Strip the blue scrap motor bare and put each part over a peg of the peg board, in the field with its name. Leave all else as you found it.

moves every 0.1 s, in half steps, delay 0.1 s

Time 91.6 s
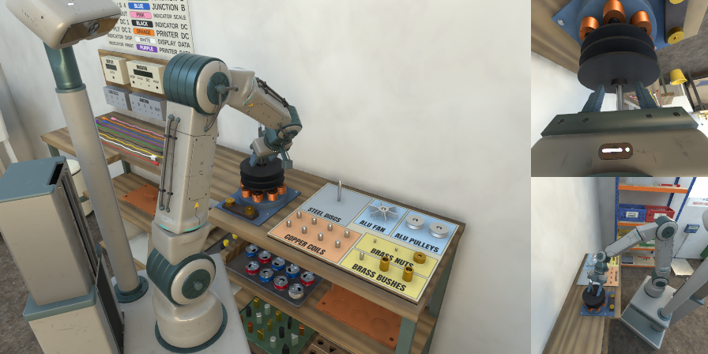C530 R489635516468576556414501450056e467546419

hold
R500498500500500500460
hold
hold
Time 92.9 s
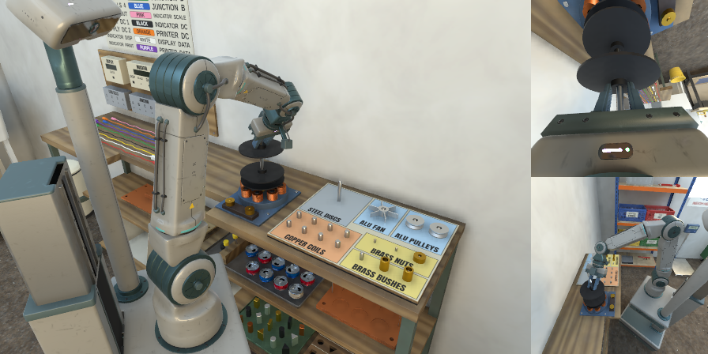C530 R489617516468577556414501450027e462544415

R500400500
R500402500
R503408499
R515428496
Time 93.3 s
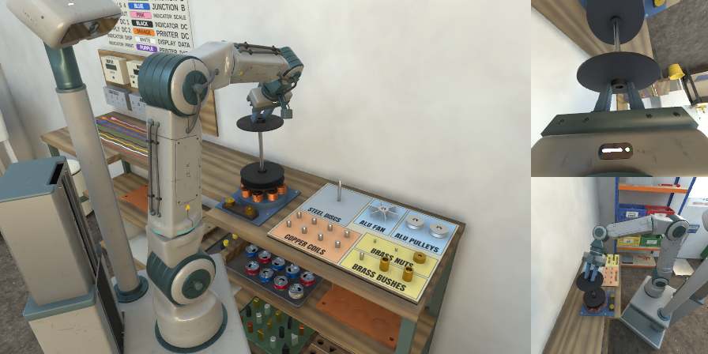C530 R489597516468577556414501450027e459543411

R535454493
R564486487
R585512482
R595528480
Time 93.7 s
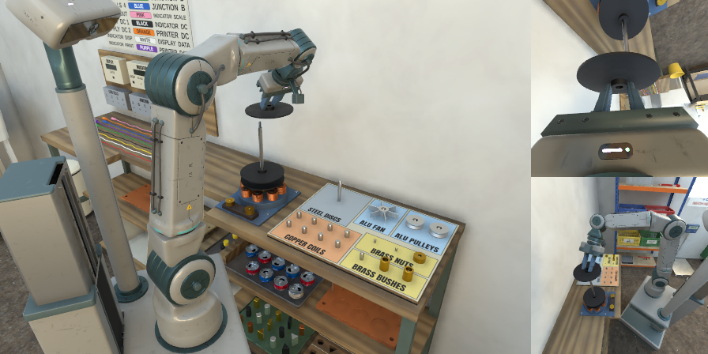C530 R499590514468577556414501450027e461544412

R595536480
R593546479e548514530
R588554479
R582560483
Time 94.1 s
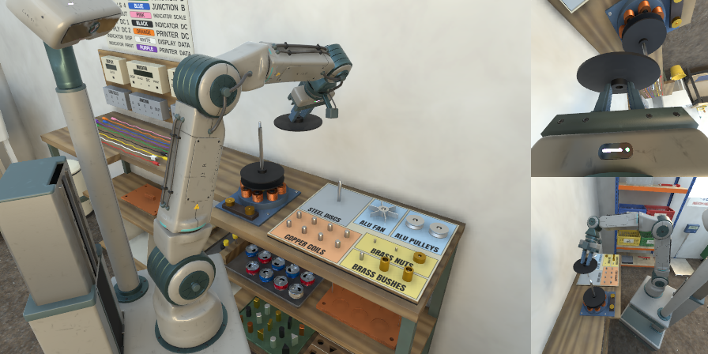C530 R519599510468577556414501449027e471547418

R580566482
R575572484
R571574484499500502500
R566576484
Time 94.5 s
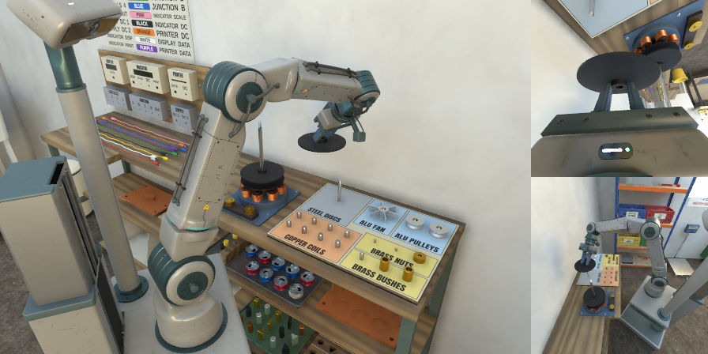C530 R536614506468577556414501449027e483551423

R563578486
R548574488
R533566492
R516548495
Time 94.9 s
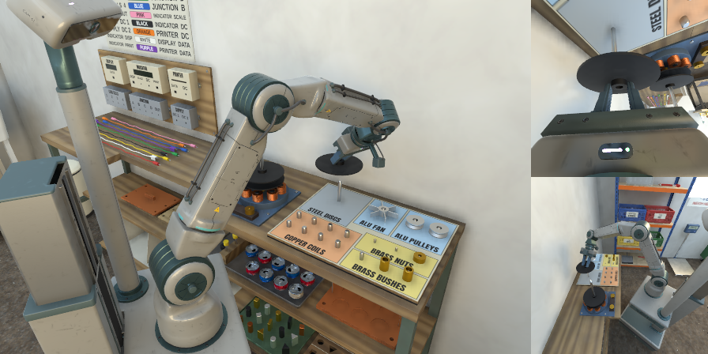C530 R548631504467577555414500449027e495558427

R505530498
R499512497
hold
R501496498
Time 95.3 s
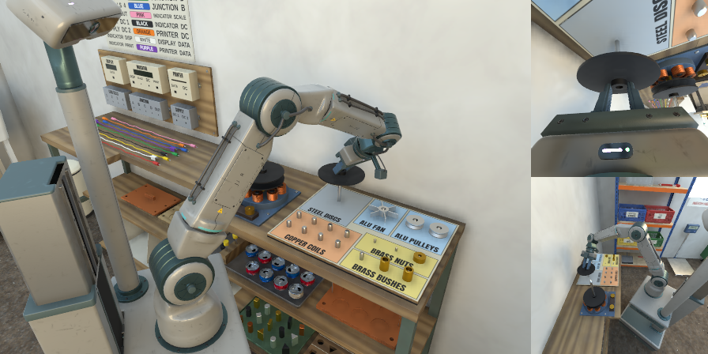C530 R549637503467577555414500449027e499561428

hold
hold
R498504499
R496514500
R497524501
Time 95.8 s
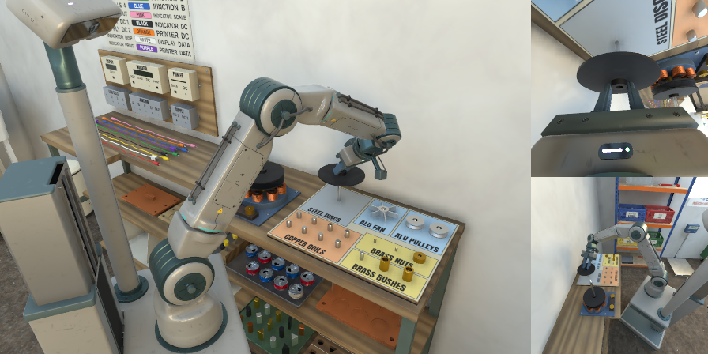C530 R549638503468577555414500449027e499561428

R500532500
R501546498
R499556497
R501558498
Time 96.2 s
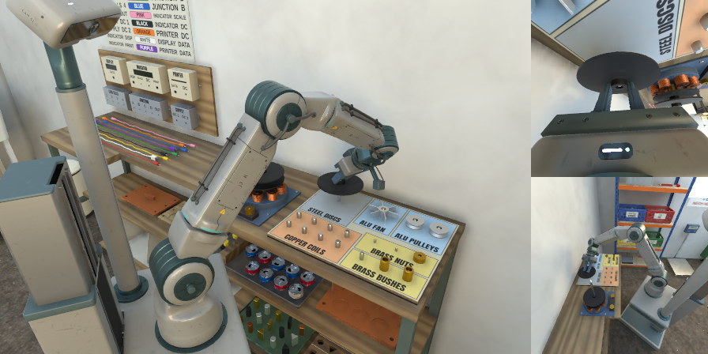C530 R549647504467577555414500449027e501563429

R501554498e515518514
R501538498
R498526499500500500516
R498510499
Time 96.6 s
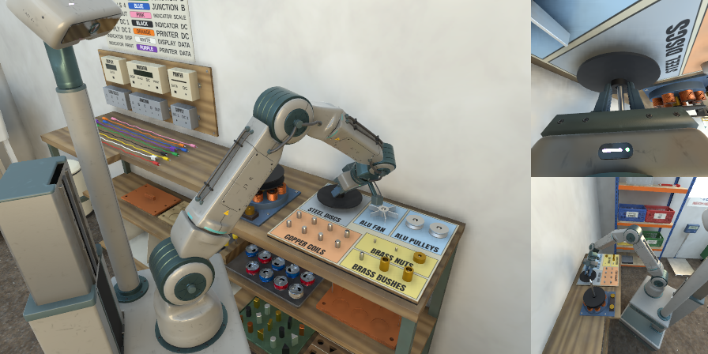C530 R549658504467577555414500449027e505567432

hold
hold
hold
hold
R500488500
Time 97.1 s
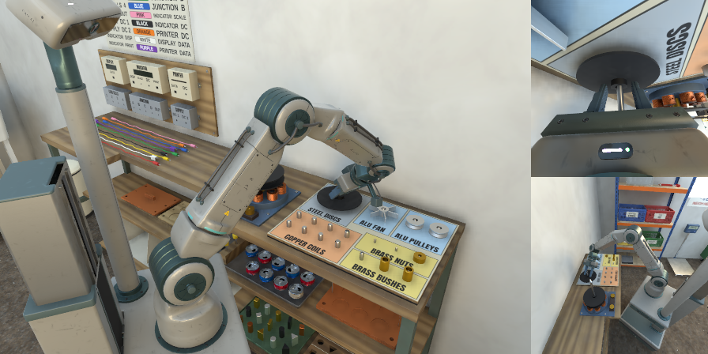C530 R549659504467576556414500449043e505567432

R500470500
R500442500
R500422500
R491416500
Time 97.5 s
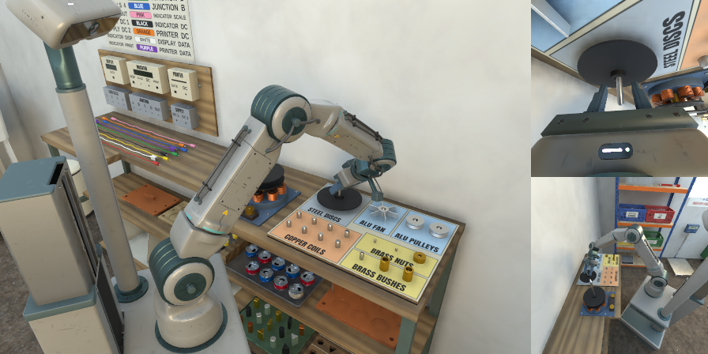C530 R549652504467577555414500449043e503565431

R475422501500500500512
R445444504
R415466505
R397476505
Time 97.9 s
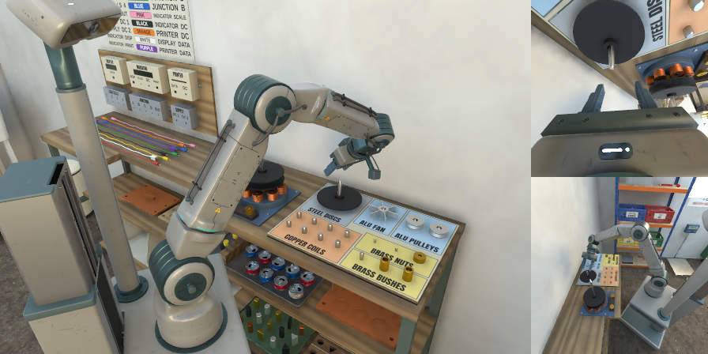C530 R543637504468577556414500450055e495558427

R394478503
R393480505500500500500
R393480505
R392480507
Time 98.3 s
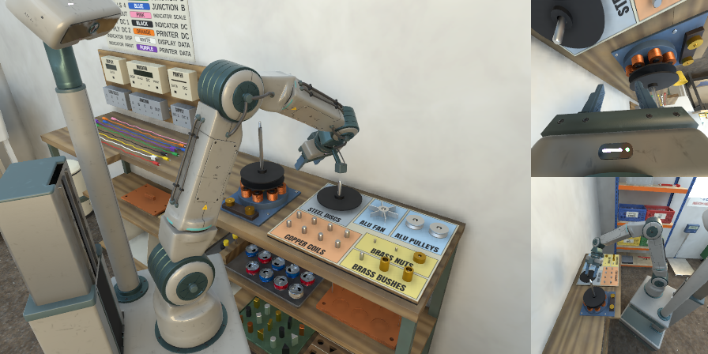C530 R521632505468577556414500450055e479550421

R396486507
R408502515
R426516524
R455522524
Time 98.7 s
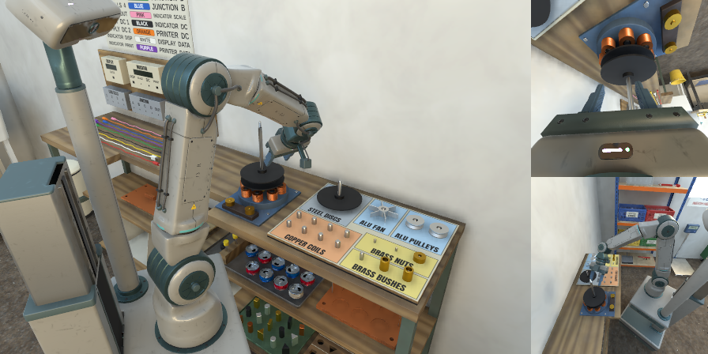C530 R499630507468577556413500450055e466545415

R478522518
R491514509
hold
hold
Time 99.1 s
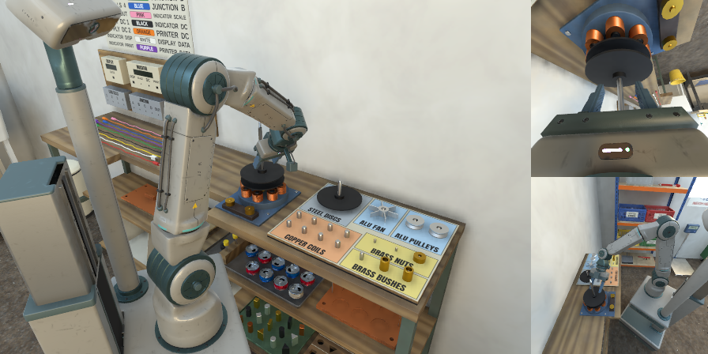C530 R492634511468577556414500450055e466545417

hold
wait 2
R498506504
R496514509
R489524517
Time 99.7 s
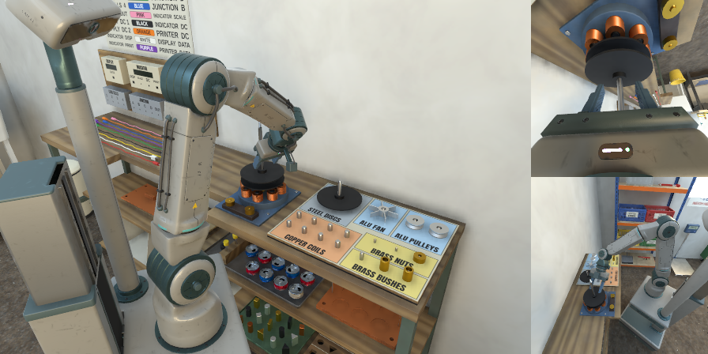C530 R492635511468577556414500450055e467545417

R488530521
R488526519
R494516513
R497508505
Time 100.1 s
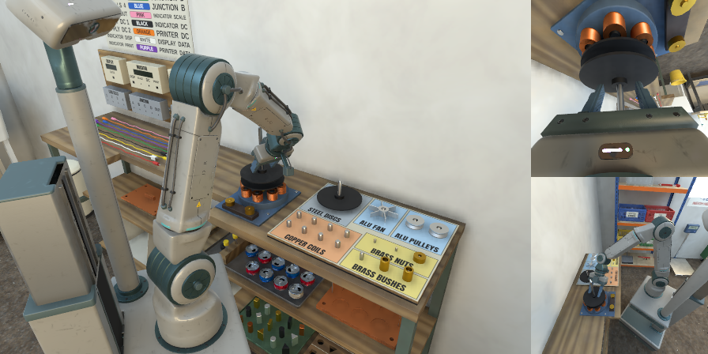C530 R490640515468577556414500450055e469547421

hold
R500500500
R500500500500500500460
hold
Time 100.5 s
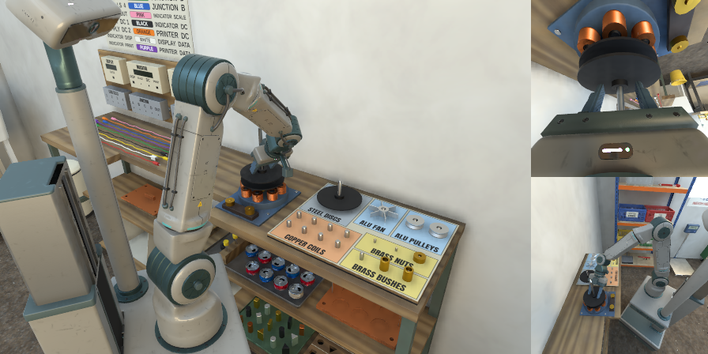C530 R489641516468577556414500450055e470547422

hold
R500498500
R500496500
R500486500
R500470500
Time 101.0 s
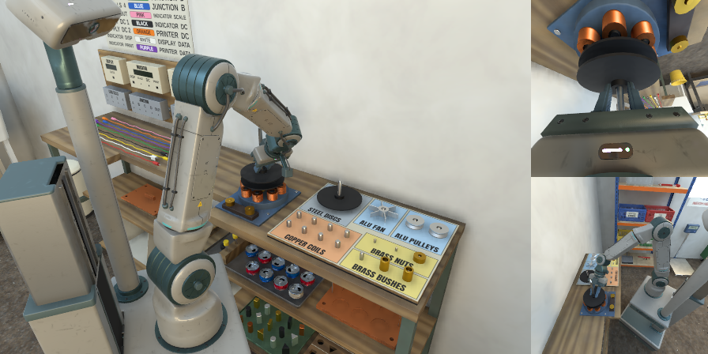C530 R489641516468577555414500450027e470547422

R500442500
R501414498
R501400498
R501398498
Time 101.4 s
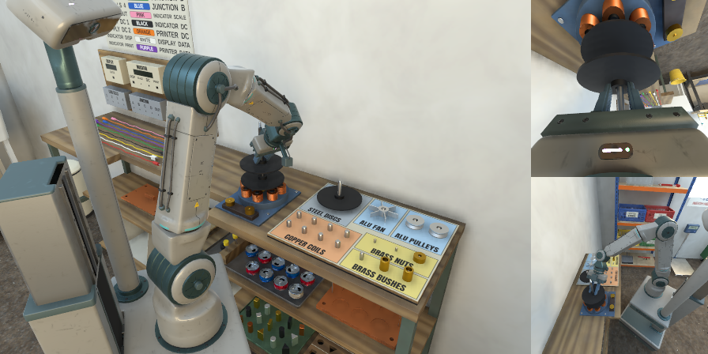C530 R489628516468577555414500450027e464545416

R500398500
R500396500
R500396500
R502400501
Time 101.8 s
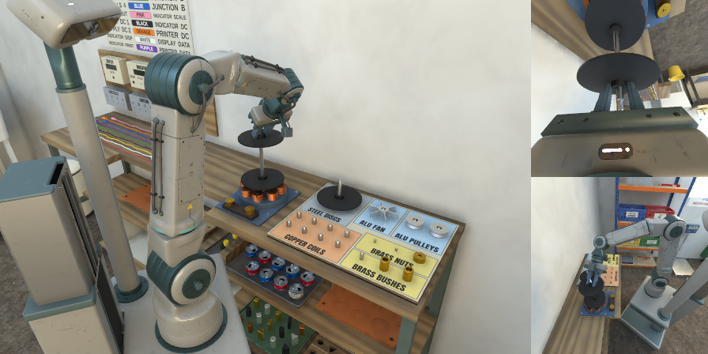C530 R489609516468577555414500450027e460544413

R507410499
R520426496
R546462489
R572496484
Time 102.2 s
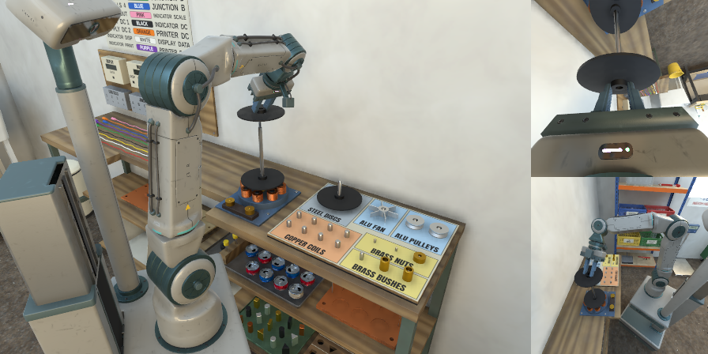C530 R491590516468577555414500450027e459544412

R592520481
R599530480
R599542480
R595552480e548516528
